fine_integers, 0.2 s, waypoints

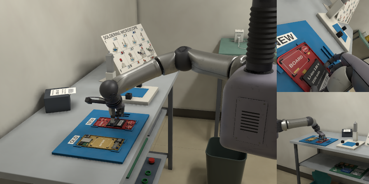R 587 -134 17, 3 5 -100, 25 -97 -4, 34, tips 13 8 95, 13 70 95, 5 37 53, -9 37 47. Camera -53 769 586, 47 -80 -37, -87 -49 -4
58718,-13436,1709,-30758,-3818,-603,3352,1300,757,9513,1262,7005,9452,500,3733,5346,-861,3653,4697

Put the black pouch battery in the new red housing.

58757,-13427,2100,-30745,-3819,-598,3478,1299,643,9612,1265,7087,9525,497,3733,5385,-859,3656,4689
